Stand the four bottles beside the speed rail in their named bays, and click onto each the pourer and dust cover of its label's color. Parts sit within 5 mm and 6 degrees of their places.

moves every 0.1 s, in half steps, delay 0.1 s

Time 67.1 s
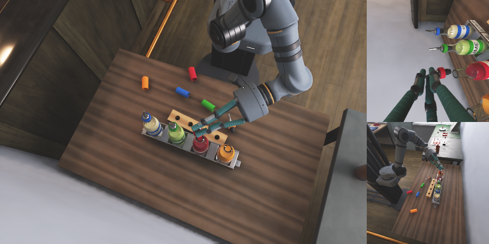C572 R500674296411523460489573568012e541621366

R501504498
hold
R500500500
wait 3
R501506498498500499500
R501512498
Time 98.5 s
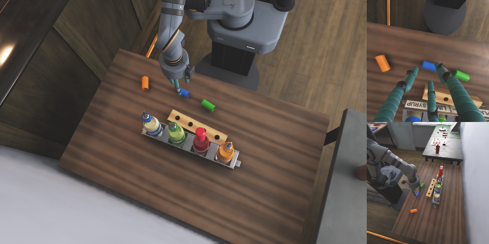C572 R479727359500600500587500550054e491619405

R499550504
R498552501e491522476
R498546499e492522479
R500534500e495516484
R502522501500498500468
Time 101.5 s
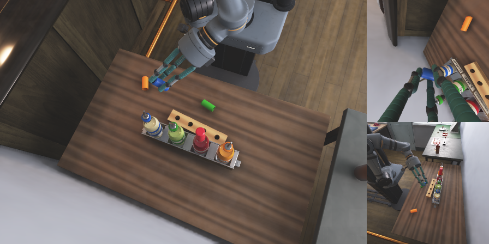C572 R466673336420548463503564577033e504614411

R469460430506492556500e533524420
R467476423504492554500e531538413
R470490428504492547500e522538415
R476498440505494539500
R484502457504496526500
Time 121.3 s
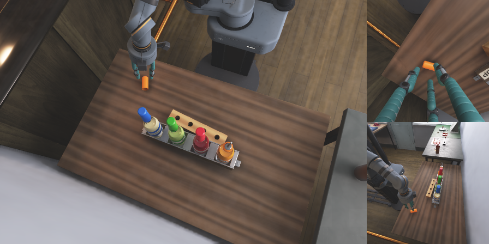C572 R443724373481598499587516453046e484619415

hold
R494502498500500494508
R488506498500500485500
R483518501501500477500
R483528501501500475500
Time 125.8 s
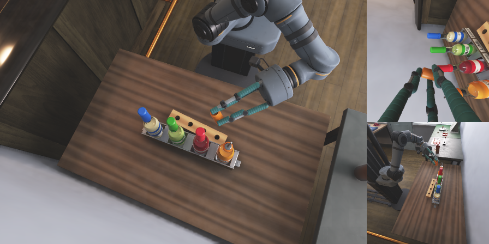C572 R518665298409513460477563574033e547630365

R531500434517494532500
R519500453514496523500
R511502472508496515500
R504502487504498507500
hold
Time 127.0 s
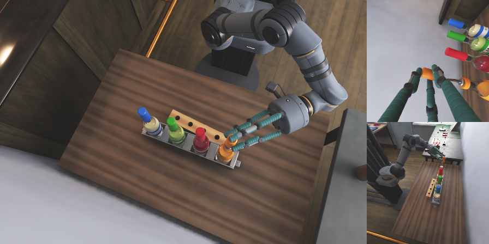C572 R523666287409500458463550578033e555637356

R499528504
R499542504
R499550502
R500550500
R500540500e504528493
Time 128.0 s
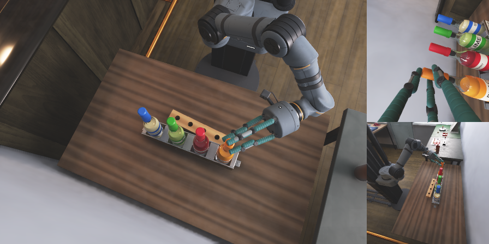C572 R523680288410499456462551577033e557646353

R498530499
hold
R498526499506502494500
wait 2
R498518499506502495500
R498508499
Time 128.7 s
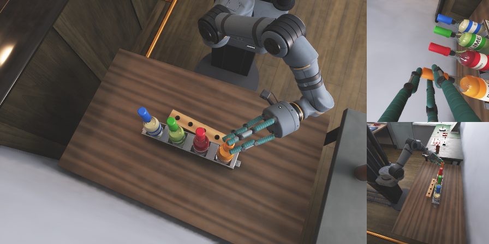C572 R523681288410499457462551577033e557646353

R498498499505502497500
R498490499502502501500
hold
hold
hold
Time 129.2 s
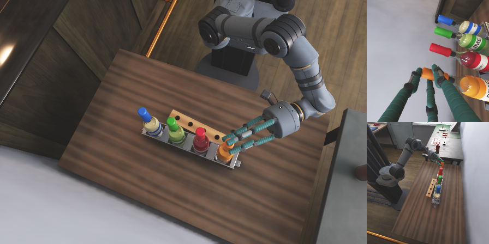C572 R523680288409500458463550578033e557645353

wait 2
R499498502
R499500502
R500504500
R500506500500500500521
R500504500
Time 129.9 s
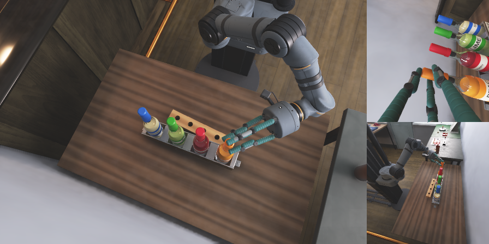C572 R523680288410499457463550578035e557645353

hold
hold
hold
hold
R504500501
R509500505
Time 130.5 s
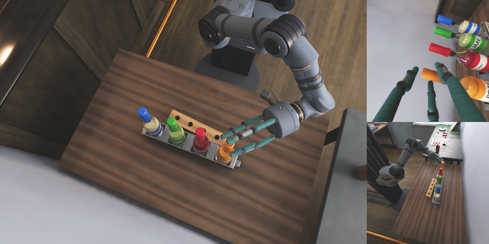C572 R523680288410499457463550578054e557645353

R519500508
R528502513
R538500518
R547498523
R553490525
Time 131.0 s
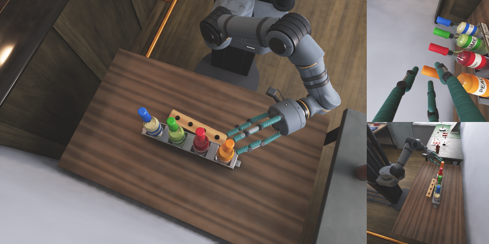C572 R530680291410499457463550578054e563645355

R555482525
R551474524
R544470522
R533472516
R522478511
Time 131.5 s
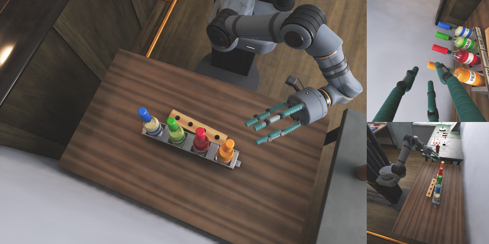C572 R543674297410500457463550578054e571641358

R513486504
hold
hold
hold
hold
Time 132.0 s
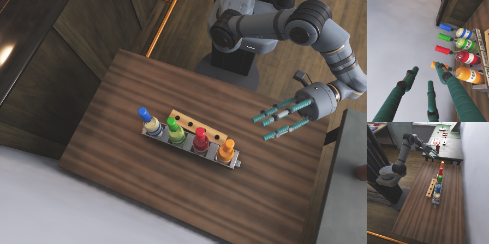C572 R546672298410499457463550578054e572640359

hold
hold
hold
hold
hold
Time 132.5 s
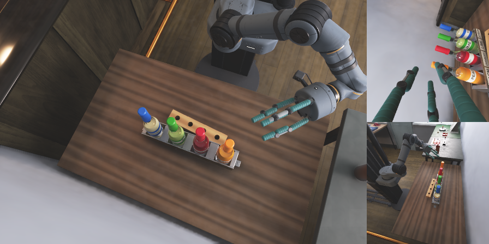C572 R546672298410499457463550578054e572640359

hold
hold
hold
hold
hold
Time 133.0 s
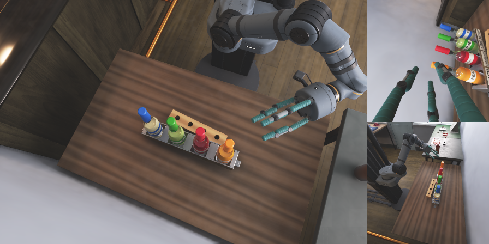C572 R546672298410499457463550578054e572640359

done
